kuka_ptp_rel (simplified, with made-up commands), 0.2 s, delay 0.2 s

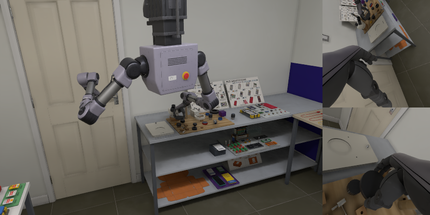R joints -4 24 95 41 -57 -29, 448 -365 874, 0 0 -100, 90 44 0, 73, tips 15 4 124, 25 91 125, 5 93 125, -12 42 56, -28 40 51. L joints 10 45 126 66 -94 -60, 454 352 1134, 34 25 -90, -10 97 23, 96, tips 15 12 123, 26 -105 124, 5 -106 125, -16 -106 122, -40 -102 103. Torso joints 685. Base. Camera -1155 718 1639, 82 -46 -33, -51 -86 -5

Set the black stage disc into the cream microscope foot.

R: PTP_REL {A1 3.79, A2 -7.18, A3 -2.48, A4 -2.06, A5 -7.12, A6 -11.43}
R: GRIP(57.7)
L: PTP_REL {A1 -0.03, A2 0.09, A3 0.00, A4 0.05, A5 0.06, A6 0.01}
